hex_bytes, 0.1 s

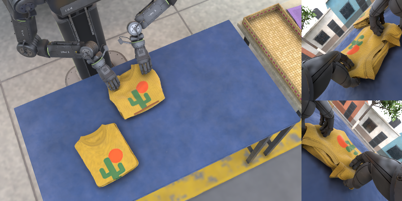R -234 1463 811, 13 98 -14, 66 -19 -72, 38, tips 12 14 104, 18 64 105, 3 64 105, -11 65 102, -23 66 92. L -100 1464 888, 6 98 -19, -30 20 93, 37, tips 12 -15 104, 17 -64 106, 3 -64 105, -10 -64 102, -23 -67 92. Base. Camera 2268, -4 90 44, 100 4 0

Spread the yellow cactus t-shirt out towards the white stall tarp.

7FF7F27F880080080089080080080080080080080080080080080080080080080080080E7FE8008008008AE800800800800800800800800800800800800800800800800800800
